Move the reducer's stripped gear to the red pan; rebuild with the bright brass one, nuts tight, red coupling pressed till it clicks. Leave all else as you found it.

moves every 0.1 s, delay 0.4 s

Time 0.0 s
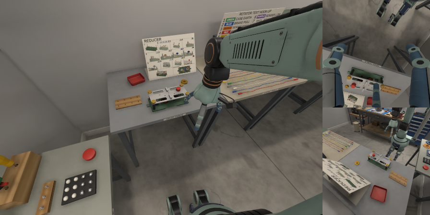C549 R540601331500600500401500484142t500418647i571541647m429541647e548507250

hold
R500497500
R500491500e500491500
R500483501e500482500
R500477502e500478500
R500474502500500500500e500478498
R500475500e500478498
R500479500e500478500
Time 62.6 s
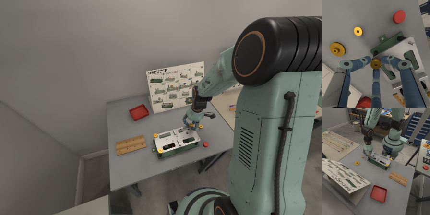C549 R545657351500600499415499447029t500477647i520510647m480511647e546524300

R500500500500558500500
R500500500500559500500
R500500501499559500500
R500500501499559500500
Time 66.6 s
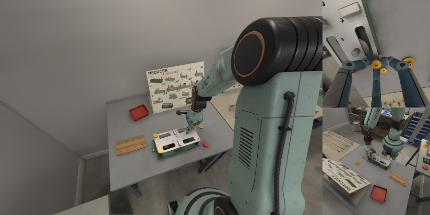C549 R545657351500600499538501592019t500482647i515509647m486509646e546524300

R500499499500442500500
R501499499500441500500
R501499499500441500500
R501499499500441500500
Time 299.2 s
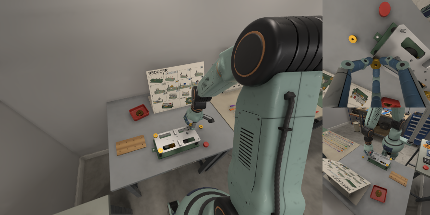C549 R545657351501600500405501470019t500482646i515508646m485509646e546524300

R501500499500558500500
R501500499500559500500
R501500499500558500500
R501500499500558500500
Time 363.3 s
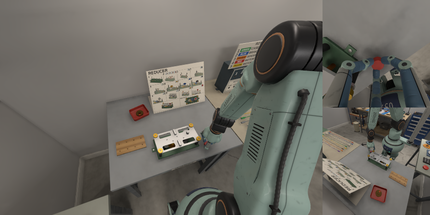C549 R566670328499600500553500415022t500485645i518511646m482511646e558525301

R499490500
R498478500t500531478i458476460m542477460
R493465502
R487457505
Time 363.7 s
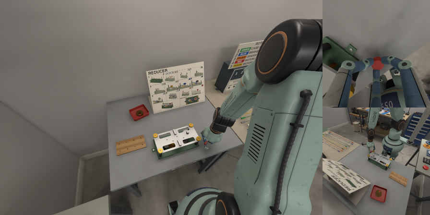C549 R566670328499600500553500415022t500485645i518511646m482511646e558525301

R479456509
R471461512
R463472515
R458485517
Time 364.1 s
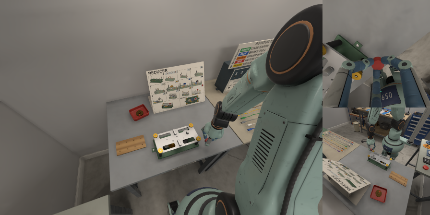C549 R564658329499600500553500415022t500485645i518511646m482511645e556519292

R460502516
R466516514500500500500
R479520510
R490518505i457477460
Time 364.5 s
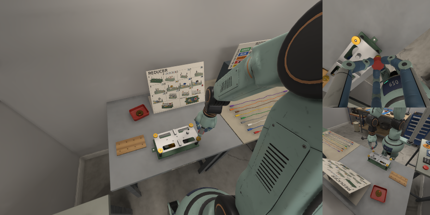C549 R550643335500600500553500415022t500485645i518511646m482511645e549513280

R497510501500500501500
hold
Rt500530479m543478460
hold
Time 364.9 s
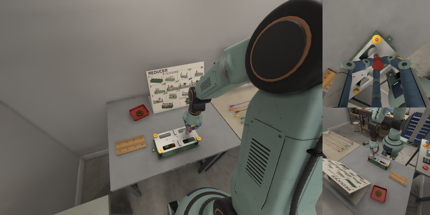C549 R538649340501600499553499415022t500485645i518511646m482511645e544516287

hold
R500501500
R500502500
R500503500
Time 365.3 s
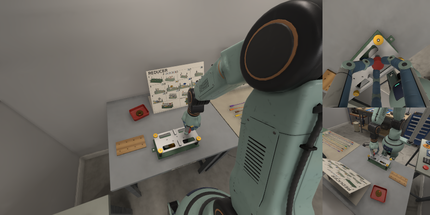C549 R537651340500600499553500415022t500485645i518511646m482511645e543517290

R500504500
R500504500
R500504500i457478459
R500504500
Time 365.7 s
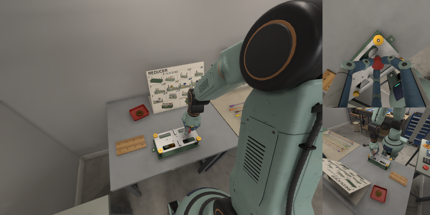C549 R537651340500600499553500415022t500485645i518511646m482511645e543518290

R500504500
hold
hold
R500504500
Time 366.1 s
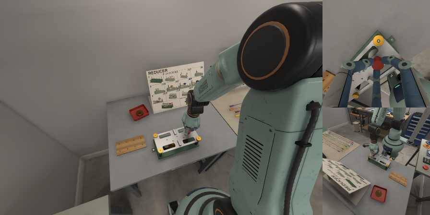C549 R537653340500600499553500415022t500485645i518511646m482511645e543518291

R500506500
R500507500
R500506500
R501507500t500529480i457478460
R501508500
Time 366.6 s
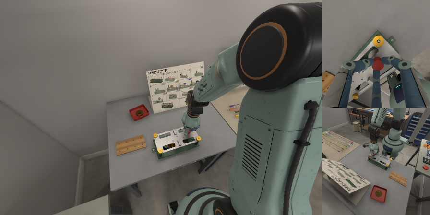C549 R537654340500600499553500415022t500485645i518511646m482511645e543519292

R500509500t500532476i459476462m541475462
R500510500
R500511500
R500512500
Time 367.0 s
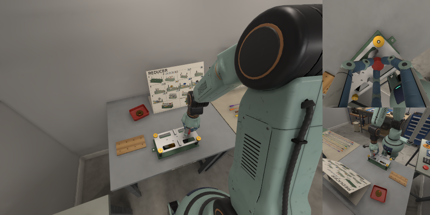C549 R537654340500600500553500415022t500485645i518511645m482511645e543519293

hold
hold
hold
R500507500
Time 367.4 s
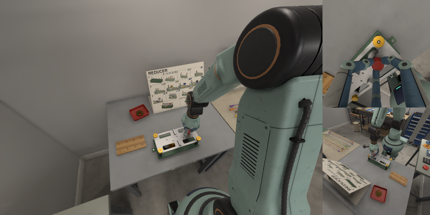C549 R537656341500600499553500415021t500485644i518511645m482510645e543520294

R500505500
R500503500
R500501500
R500499500
R500498500
hold
R500498500
hold
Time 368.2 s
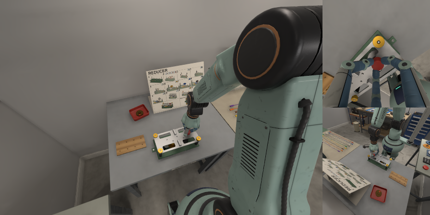C549 R537655340500600499553499415022t500485644i517511645m482510645e543520293

hold
R500501500
R500503500
hold
R500500500t500525484i467480475m534481475
Rt500509496i487492494m513493494
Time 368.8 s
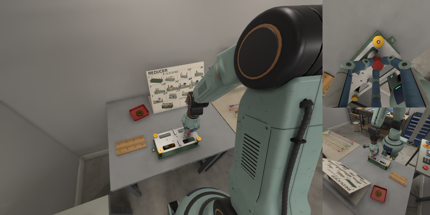C549 R537655340500600499553499415022t500485644i517511645m481510645e543519293

Rt500499500i501500500m499500500
Rt500497500i502502500m498501500
Rt500496500i504502500m497502500
Rt500491500i506503500m495503500
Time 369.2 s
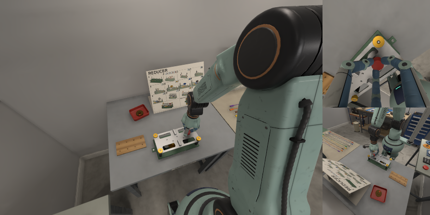C549 R537655340500600499553499415022t500485644i518511645m481510645e543520293

Rt500491501m494504500
Ri503501500m498502500
Rt500497501i501500501m500501501
hold
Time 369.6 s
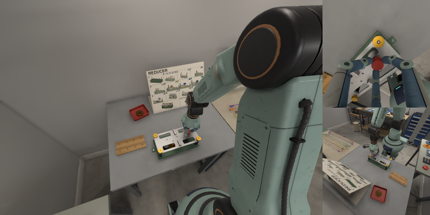C549 R537655340500600499553500415030t500480645i521513646m478512646e543520293

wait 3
R500492500
R500483500t500494500i505503500m495503500
R500476499t500482500i515509500m485509500
R500472499t500471500i525514500m475514500
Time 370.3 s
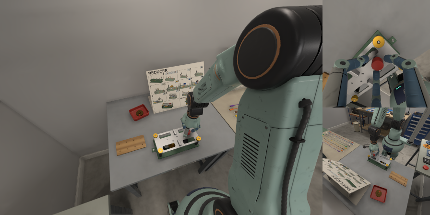C549 R537655340500600499553500415041t500472646i525514647m475514647e543520293

R501467496t500465500i531518499m469518499
R501464492t500463500i533519499m466519499
R502463485
R503467480
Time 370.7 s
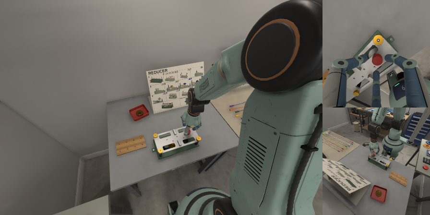C549 R537649340500600500553500415053t500465647i530517647m470517647e543517288

R503473479t500496499
R503480479
R502488484t500500499
R501493489t500501500
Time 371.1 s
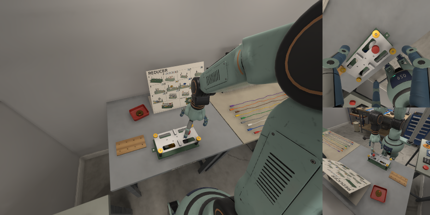C549 R538632335500600500553500415142t500419647i569540647m430540647e546509269

R501496494
hold
hold
hold
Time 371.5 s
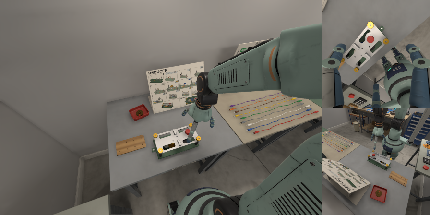C549 R539624328500600500553500415142t500418646i571541646m429541646e547507260

hold
hold
hold
hold
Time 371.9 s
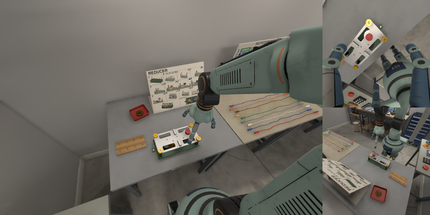C549 R539623326500600499553500415142t500419646i571541646m429541646e547507258

hold
hold
hold
hold
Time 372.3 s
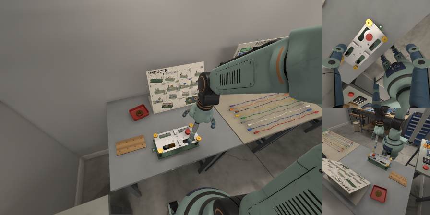C549 R539623326500600499553500415142t500419646i571541646m429541646e547507258

hold
hold
hold
hold
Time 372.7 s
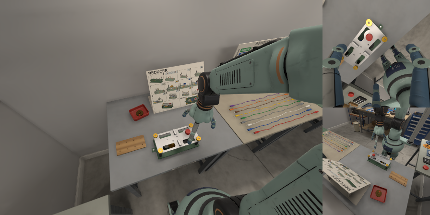C549 R539623326500600499553500415142t500419646i571541646m429541646e547507258

done
